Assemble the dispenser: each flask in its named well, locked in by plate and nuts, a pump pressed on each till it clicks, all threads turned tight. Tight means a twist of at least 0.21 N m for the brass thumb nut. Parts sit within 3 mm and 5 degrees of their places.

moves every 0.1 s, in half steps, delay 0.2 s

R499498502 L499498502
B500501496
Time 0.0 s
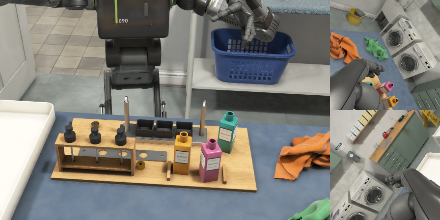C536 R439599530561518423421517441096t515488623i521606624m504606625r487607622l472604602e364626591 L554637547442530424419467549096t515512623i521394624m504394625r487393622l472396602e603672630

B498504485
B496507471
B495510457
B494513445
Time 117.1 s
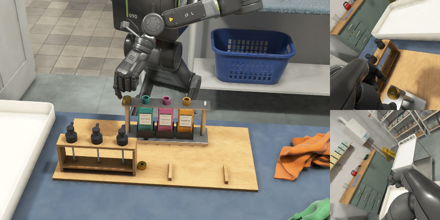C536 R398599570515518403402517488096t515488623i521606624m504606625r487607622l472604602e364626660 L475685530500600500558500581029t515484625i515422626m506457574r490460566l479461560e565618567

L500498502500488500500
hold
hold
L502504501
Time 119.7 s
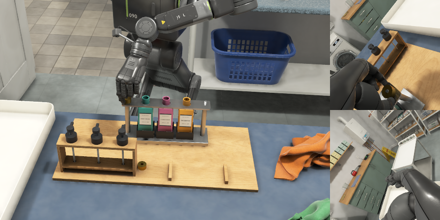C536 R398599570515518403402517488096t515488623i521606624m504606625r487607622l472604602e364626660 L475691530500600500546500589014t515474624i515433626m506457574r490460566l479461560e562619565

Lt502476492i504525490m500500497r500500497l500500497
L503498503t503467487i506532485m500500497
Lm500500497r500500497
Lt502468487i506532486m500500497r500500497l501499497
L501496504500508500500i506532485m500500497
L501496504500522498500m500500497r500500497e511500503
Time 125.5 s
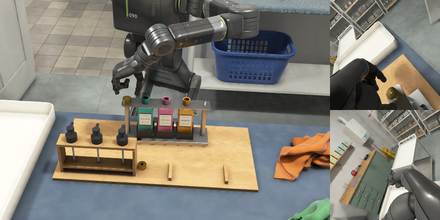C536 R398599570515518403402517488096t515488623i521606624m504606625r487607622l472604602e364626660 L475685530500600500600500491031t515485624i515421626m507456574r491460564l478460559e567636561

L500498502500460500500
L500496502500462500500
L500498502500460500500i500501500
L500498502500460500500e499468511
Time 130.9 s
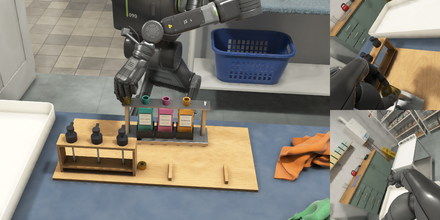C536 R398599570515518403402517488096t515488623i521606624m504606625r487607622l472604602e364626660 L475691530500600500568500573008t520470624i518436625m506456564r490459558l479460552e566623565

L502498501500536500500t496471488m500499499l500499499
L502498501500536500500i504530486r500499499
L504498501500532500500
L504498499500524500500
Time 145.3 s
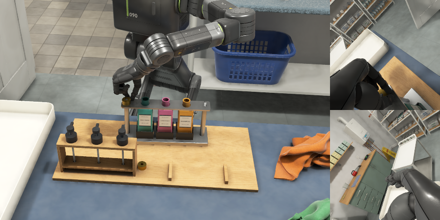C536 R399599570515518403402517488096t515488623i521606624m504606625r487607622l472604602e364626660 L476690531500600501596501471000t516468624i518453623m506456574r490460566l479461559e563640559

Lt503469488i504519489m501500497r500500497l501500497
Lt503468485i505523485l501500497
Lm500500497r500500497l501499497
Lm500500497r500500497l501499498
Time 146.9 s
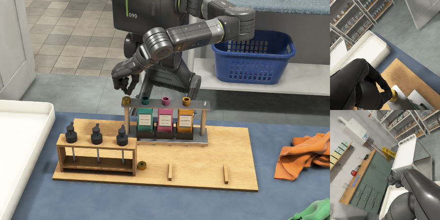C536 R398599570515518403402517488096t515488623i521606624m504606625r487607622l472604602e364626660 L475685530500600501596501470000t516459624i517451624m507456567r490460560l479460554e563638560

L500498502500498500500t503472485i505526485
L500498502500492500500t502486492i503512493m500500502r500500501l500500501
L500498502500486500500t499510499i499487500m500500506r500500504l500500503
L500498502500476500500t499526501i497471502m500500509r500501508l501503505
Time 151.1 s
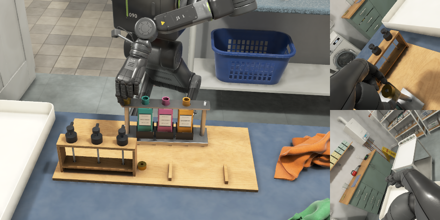C536 R398599570515518403402517488096t515488623i521606624m504606625r487607622l472604602e364626660 L475691529500600500545500589022t515479625i515428625m507457575r490460566l479461560e561620565

Lt500494500i500505500
Lt500494500i500503500
Lt500494500i500500499
Lt501493498i501508498m499500499
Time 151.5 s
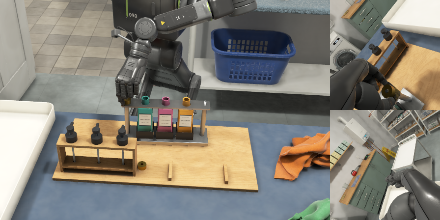C536 R398599570515518403402517488096t515488623i521606624m504606625r487607622l472604602e364626660 L475691529500600500545500589014t515473625i515432626m507457575r490460566l479461560e561620565

Lt502481493i503521493m500500497r500500498l500500498
Lt503470487i505532487r500500497
Lt503468486i506534485m500500497l501500497
Li505533486m500500497r500500497l501499497
Lt502472489i504530488m500500497r500500497
Lt501480493i503522493m500500497l500500498
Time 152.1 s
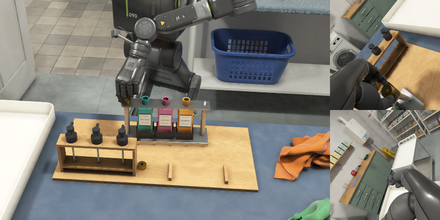C536 R398599570515518403402517488096t515488623i521606624m504606625r487607622l472604602e364626660 L475691529500600500545500589010t516470624i516434625m506456571r490460563l479461556e561620565

L502498501500508500500t501486496i501515496m500500497r500500497l500500498
L504498501500520500500m500500497l500500498
L504498501500532500500t502482494i502519494m500500497r500499497l500499498
L504498501500536500500t501479493i503523492m500500497l500499498
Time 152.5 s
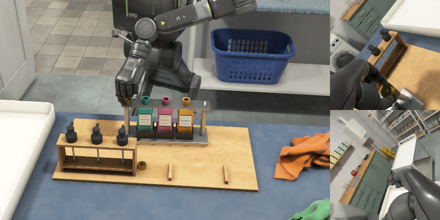C536 R398599570515518403402517488096t515488623i521606624m504606625r487607622l472604602e364626660 L475691529500600500549500587010t515471624i516434626m507456567r490460560l479460554e562620565

L502498501500536500500t500476491i504526490l500499498
L502498501500536500500t499473489i505528488m500499498r499499499
L502498500498530500500t499470487i506531486l500499499
L502496500t498469487i505532486m500499499r500499499
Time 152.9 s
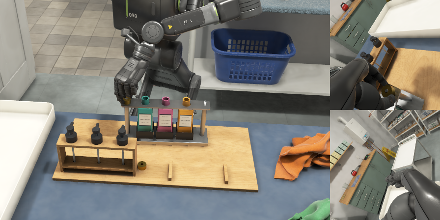C536 R398599570515518403402517488096t515488623i521606624m504606625r487607622l472604602e364626660 L475691529500600500568500573010t518470624i515435625m507456564r490459557l478459552e566623565

Lr500499499e500496502
hold
hold
L505498497t497476491i503524491
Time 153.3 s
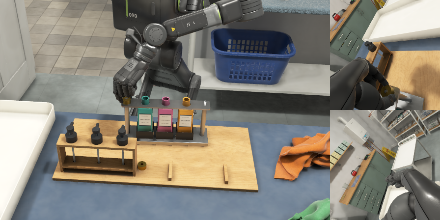C536 R398599570515518403402517488096t515488623i521606624m504606625r487607622l472604602e364626660 L474691529500600499575500566009t519470624i516436625m507455563r490458556l478458551e568624565

L507498496t499492498i501508498
L507498496500500500500t500501500i500499500
Lt500501500i501499500
Lt499502500i500499500
Lt499502500i500499500
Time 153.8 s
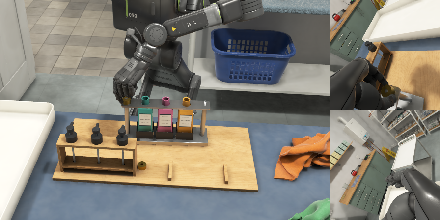C536 R398599570515518403402517488096t515488623i521606624m504606625r487607622l472604602e364626660 L475691529500600499575500566012t520471624i516434626m507455563r490458556l478458551e568624565

Lt499506500i500495500m500500502r500501502l500501501
Lt498506500i500494500m500501506r500503503l500500503
Lt497504500i499496500m500502507r500501506l500501504
Lt497501500i499500500m500501507r500501504l501503504
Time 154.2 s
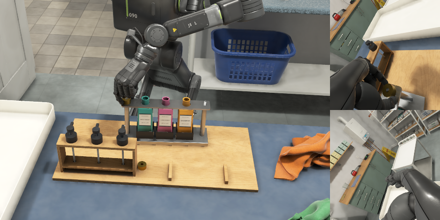C536 R398599570515518403402517488096t515488623i521606624m504606625r487607622l472604602e364626660 L475691529500600500575500566020t519477624i516429626m507456565r490459558l478459552e568624565

Lm500500505r500500503l501502504
L499498502m500500504r500500502l500500503
Lt499500500r500500502l500499503
Lr500500502l500500502
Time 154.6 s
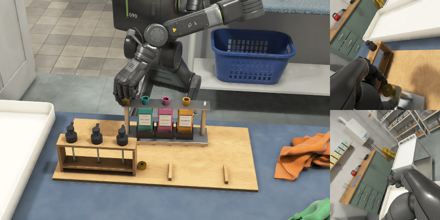C536 R398599570515518403402517488096t515488623i521606624m504606625r487607622l472604602e364626660 L475691529500600500575500566020t516478624i515429626m507457572r490460562l479461557e568624565

Lr500500502
Lr500500502
hold
Lt500495500i500506500
L502496501
Lt500495500i500506500
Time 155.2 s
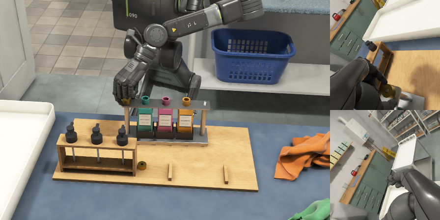C536 R398599570515518403402517488096t515488623i521606624m504606625r487607622l472604602e364626660 L475691529500600500575500566020t515478624i515429626m507457574r490460566l478461559e568624565

Lt500495500i500506500
Lt500496500i500501500
Lt500494499i501508498
Lt502480493i504522492m500499498r500499498l501500498
Lt503467486i506535484m500500497r500500497
Lt504463483i507538480m500500497l501499497
Lt504463483i506538480m500500497r500500497
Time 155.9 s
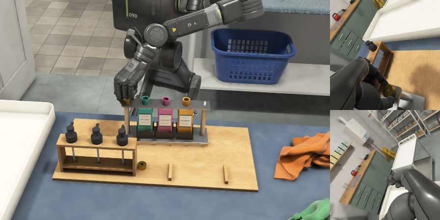C536 R398599570515518403402517488096t515488623i521606624m504606625r487607622l472604602e364626660 L475691529500600500575500566010t515471624i516435626m507456573r490460565l479461558e568624565

Li507538480m500500497r500500497l500500498
Lm500500497l500500498
Lm500500497r500500497l500500498
hold
Lm500500497r500499497l500499498
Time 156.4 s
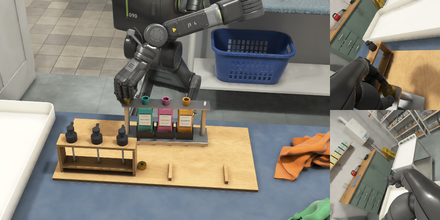C536 R398599570515518403402517488096t515488623i521606624m504606625r487607622l472604602e364626660 L475691529500600499575500566009t515470624i515436625m507456568r490460561l479460555e568624565

hold
Lm500500497l500499498
Lm500499498r500499499
hold
L502496501
L504496501t506464482r499499499
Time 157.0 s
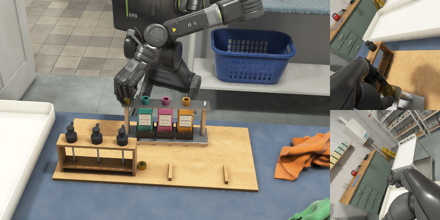C536 R398599570515518403402517488096t515488623i521606624m504606625r487607622l472604602e364626660 L475691529500600500575500566009t515470624i515436625m507456563r490459557l478459552e568624565

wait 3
L502496501500514500500
L502496500500526500500
L502496500500534500500
L502496501500532500500
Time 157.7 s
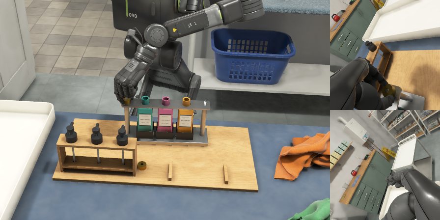C536 R398599570515518403402517488096t515488623i521606624m504606625r487607622l472604602e364626660 L475691529500600499577500563009t516470624i515436625m507455563r490458556l478459551e568625565

L500496502500522500500t501464483r500499499
hold
hold
L501496504t498465484
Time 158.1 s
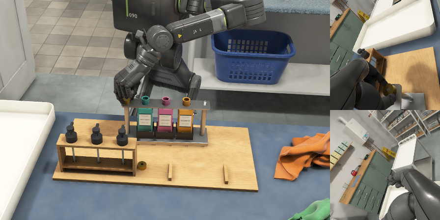C536 R398599569515518403402517488096t515488623i521606624m504606625r487607622l472604602e364626660 L475691528500600500589500546009t520469624i515436625m507455563r490458556l478459551e570628565

hold
hold
L501496504500512500500
L501496504500526500500t497465484i508539480
L501496504500532500500
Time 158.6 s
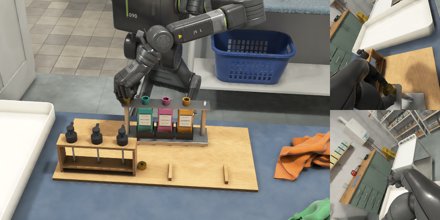C536 R398599570515518403402517488096t515488623i521606624m504606625r487607622l472604602e364626660 L475691528500600499589500545009t520469624i515436625m507455563r490457556l478459551e570629565

L501496504500532500500e497514495
L499496504502522500500t494466484
hold
L500496506t491466484
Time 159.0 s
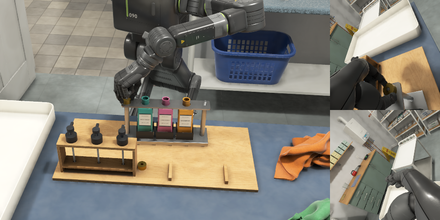C536 R398599569515518403402517488096t515488623i521606624m504606625r487607622l472604602e364626660 L476691528500600499596500527008t523468624i515435626m507455563r490457556l478459551e570632564

hold
hold
L500496506500510500500t490466484i508540479
L500496506500516500500
L500496506500514500500t489466484
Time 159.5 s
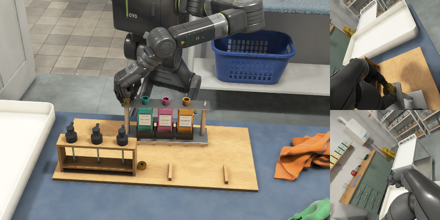C536 R398599570515518403402517488096t515488623i521606624m504606625r487607622l472604602e364626660 L475691528500600500597500524008t523468624i515435626m507455563r490457556l478459551e570633563

hold
Lt488466483i508540478
hold
hold
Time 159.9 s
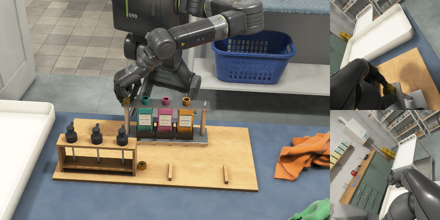C536 R398599569515518403402517488096t515488623i521606624m504606625r487607622l472604602e364626660 L475691528500600499598500519008t523469624i515435626m507455563r490457556l478459551e570634563

Lt495482494i504522492
L500494506t501500500i500501500
Lt500501500i500499500
L500494506t500501500i500499500
Lt499502500i500499500
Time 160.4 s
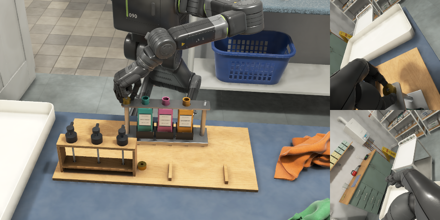C536 R398599570515518403402517488096t515488623i521606624m504606625r487607622l472604602e364626660 L475691528500600499598500519010t523469624i515434626m507455563r490457556l478459551e570634563

L500496502t500502500i500499500
Lt497509500i501493499m500501504r500501504l500501502
Lt495509500i501491499m500500506l501502505
Lt494507500i500495499m499500506r500502507l500501504
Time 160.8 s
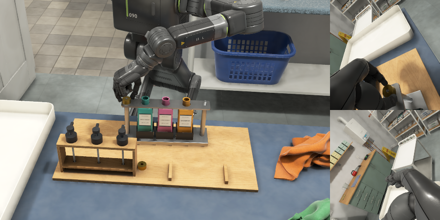C536 R398599570515518403402517488096t515488623i521606624m504606625r487607622l472604602e364626660 L475690529500600500598500518013t523472624i514431626m507455563r490457556l478459551e570634563

Li500499500m499500506
Lt497504500i500499500m499501505r500499503l500500502
Lt498509500i500493500r500500502
L500494502m500500502r500500502
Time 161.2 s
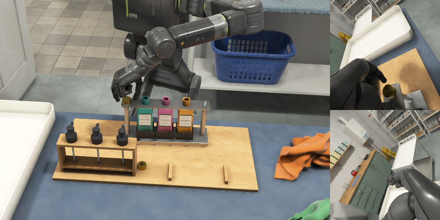C536 R398599570515518403402517488096t515488623i521606624m504606625r487607622l472604602e364626660 L475690529500600500598500518025t517480624i515425625m506456571r490459563l478460556e570634563

L500478502l500500502
L500460502t500502500
L500442502r500501501
L500426502l501500501e496470507
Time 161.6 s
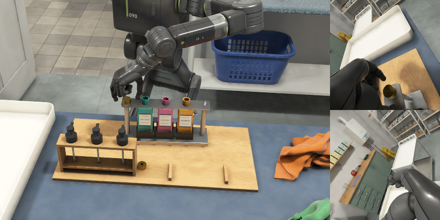C536 R398599570515518403402517488096t515488623i521606624m504606625r487607622l472604602e364626660 L475689529500600500598500518036t515488624i515418625m506457574r490459565l478460557e570633563

L500404502e492458510
L500392502
L501384504500496500500
L500384502502492500500
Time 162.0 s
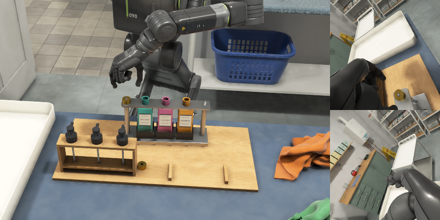C536 R398599570515518403402517488096t515488623i521606624m504606625r487607622l472604602e364626660 L475674529500600500598500518037t515489624i515418625m506456574r490460566l479460559e569627565

L500396502502484501500l500501500e485454514
L501408498503476503500e490456517
L506432490503474503500e496466516
L513456478503476503500
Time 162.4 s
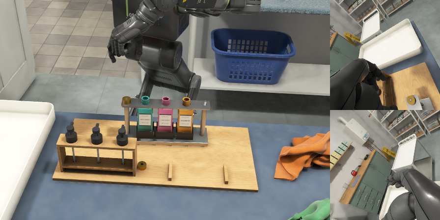C536 R398599570515518403402517488096t515488623i521606624m504606625r487607622l472604602e364626660 L475652529499600501597501523037t515489624i515418625m506456574r490460566l479461559e567619567

L519484462505474503500
L523506451505470505500
L525526442503466505500
L527540442503462505500
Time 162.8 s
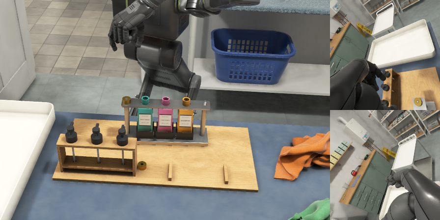C536 R398599570515518403402517488096t515488623i521606624m504606625r487607622l472604602e364626660 L477642524497600503591502541037t515489624i515418625m506456574r490460566l478461559e566614569

L527548442504460507500
L524552447504460507500e508510498
L523554451503462505500e504506499
L521556453503460505500
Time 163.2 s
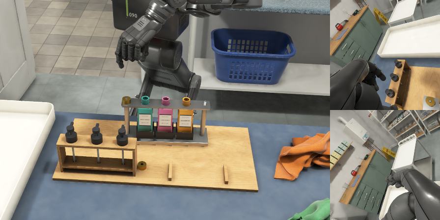C536 R398599570515518403402517488096t515488623i521606624m504606625r487607622l472604602e364626660 L482650512491600505578503563037t515489624i515418625m506456574r490460566l478461559e568617568

L522558455505460505500
L520560456506460507500
L518564458503462505500
L518566463503462505500
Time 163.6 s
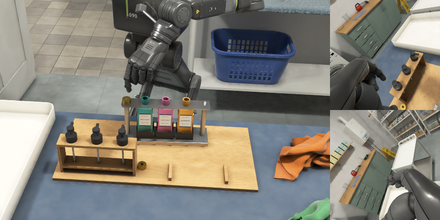C536 R398599570515518403402517488096t515488623i521606624m504606625r487607622l472604602e364626660 L486662502486599506557503582037t515489624i515418625m506456574r490460566l478461559e568619567

L515568469503462505500
L512570474504462507500e492528485
L508578484503464505500e494538483
L506584492503468505500e496542484
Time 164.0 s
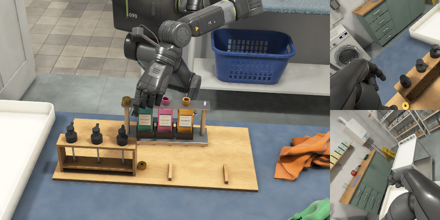C536 R398599570515518403402517488096t515488623i521606624m504606625r487607622l472604602e364626660 L489677493480598504529502596037t515489624i515418625m506456574r490460566l478461559e566624565

L502596500503478503500e492540485
L502606501502486501500e488540484
L499606504e492554483
L501598504
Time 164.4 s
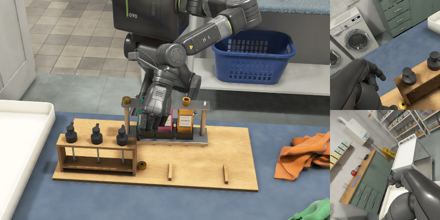C536 R398599570515518403402517488096t515488623i521606624m504606625r487607622l472604602e364626660 L490693491476597503511500599037t515489624i515418625m506456574r490460566l478461559e566631562

L502576501
L500546500
L500522502
hold
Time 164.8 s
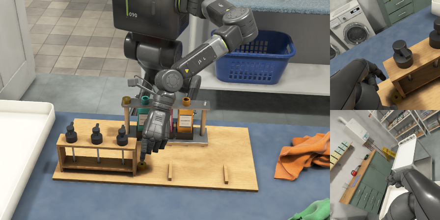C536 R398599570515518403402517488096t515488623i521606624m504606625r487607622l472604602e364626660 L490713491476597503509499600037t515489624i515418625m506456574r490460566l478461559e564641559

hold
hold
hold
L497518503t500494500i500506500
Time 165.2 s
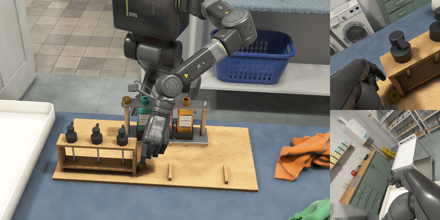C536 R398599570515518403402517488096t515488623i521606624m504606625r487607622l472604602e364626660 L490716491476597503509500600037t515489624i515418625m506456574r490460566l478461559e563642559

L495536503t500489500i500511500
L495542505t500488500i500512500
L497532503498500500500t500490500i500512500
L497522503t499491500i500511500
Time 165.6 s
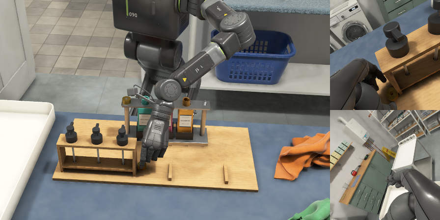C536 R398599570515518403402517488096t515488623i521606624m504606625r487607622l472604602e364626660 L489722491476597503509499600023t515480624i515427625m506456574r490460566l478461559e562646558

L499514502t500491500i500505500
Lt500502500i500501500
L500502502t501499499i501504499m500500499r500500499
Lt501495498i501509498m500500497r500500497l501499498
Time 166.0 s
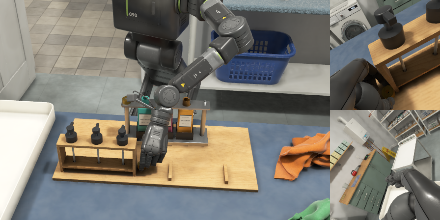C536 R398599570515518403402517488096t515488623i521606624m504606625r487607622l472604602e364626660 L489726491476597502509500600013t515473625i515434626m506456574r490460566l478461559e561648558

Lt501491498i502510497
Li501509497m500500497r500500497l501499497
Lt500489498i501510497m500500497r500500497
Lm500500497l500500498
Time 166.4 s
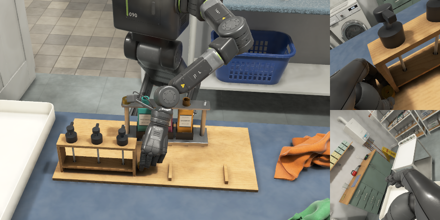C536 R398599570515518403402517488096t515488623i521606624m504606625r487607622l472604602e364626660 L489726491476597502509500600012t515473624i516437625m506456571r490460563l479460557e561648558

Lt501490498m500500497r500500497l500500498
Lm500500497l500500498
Lm500500497r500499497l500499498
hold
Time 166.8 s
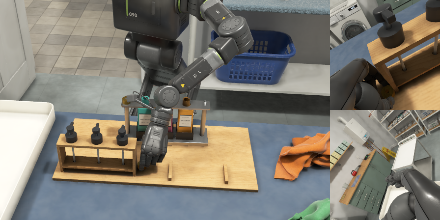C536 R398599570515518403402517488096t515488623i521606624m504606625r487607622l472604602e364626660 L489726491476597502509500600011t515473624i515436625m506456567r490460560l479460554e561648558

Lm500500497r500499498l500499498
hold
hold
Lm500499499r500499499l500499499
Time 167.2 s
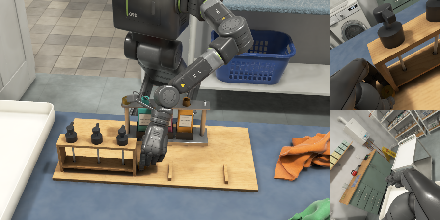C536 R398599570515518403402517488096t515488623i521606624m504606625r487607622l472604602e364626660 L489726491476597502509500600011t515473624i515436625m506456563r490459557l478459552e561648558

L499500502
hold
Lr499499499
hold
L500490502
L500474502e502482501
L505450505500498500500e512470505
L513426511500492500500e526460512
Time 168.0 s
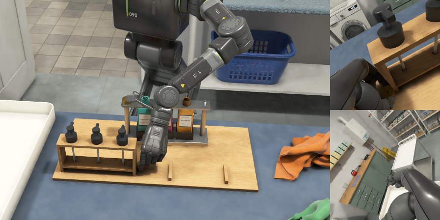C536 R398599570515518403402517488096t515488623i521606624m504606625r487607622l472604602e364626660 L489726491476597502509500600012t515473624i515436625m506455563r490458556l478458551e561648558

Re500500500 L528410522500484500500e540456519
L544406535500478500500e554454528
L557410546500474500500e562456534
L566416550500472500500
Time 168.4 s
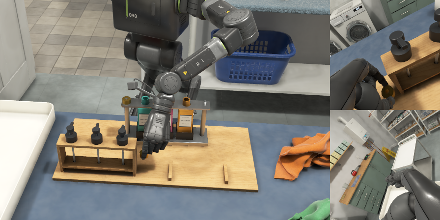C536 R398599570515518403402517488096t515488623i521606624m504606625r487607622l472604602e364626660 L491713493476597501503500600012t515473624i515436625m506455563r490458556l478458551e566640560

L571424554502472500500
L577428559502472500500
L579434563502472500500
L584440564502470500500e567494553
